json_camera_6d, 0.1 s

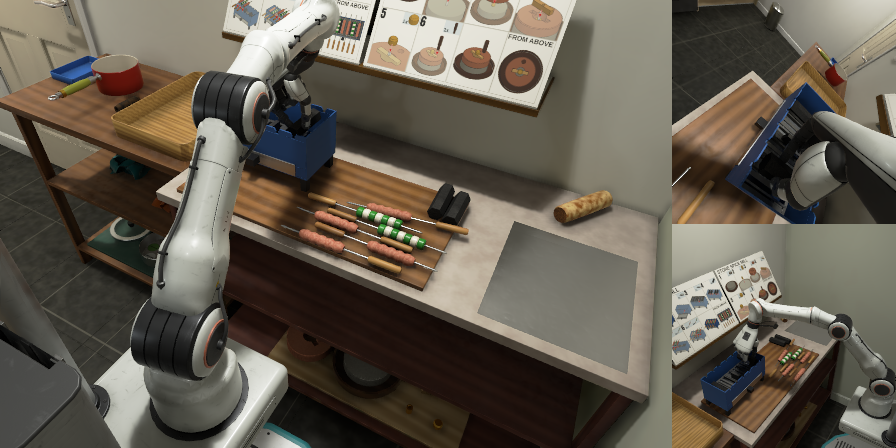R -101 -265 1252, 26 72 64, -86 -14 49, 15, tips 21 42 176, 21 93 178, 9 64 89, -14 60 80, -31 60 73. Base. Camera 1678, 3 -75 -66
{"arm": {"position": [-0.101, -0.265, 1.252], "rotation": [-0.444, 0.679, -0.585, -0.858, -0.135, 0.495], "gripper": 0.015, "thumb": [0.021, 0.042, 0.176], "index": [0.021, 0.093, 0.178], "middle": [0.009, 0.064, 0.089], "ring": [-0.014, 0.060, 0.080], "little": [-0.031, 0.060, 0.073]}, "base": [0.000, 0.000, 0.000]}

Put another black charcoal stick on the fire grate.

{"arm": {"position": [-0.099, -0.245, 1.267], "rotation": [-0.442, 0.685, -0.579, -0.856, -0.129, 0.501], "gripper": 0.000, "thumb": [0.024, 0.069, 0.168], "index": [0.025, 0.067, 0.169], "middle": [0.009, 0.064, 0.089], "ring": [-0.014, 0.060, 0.080], "little": [-0.031, 0.059, 0.073]}, "base": [0.000, 0.000, 0.000]}
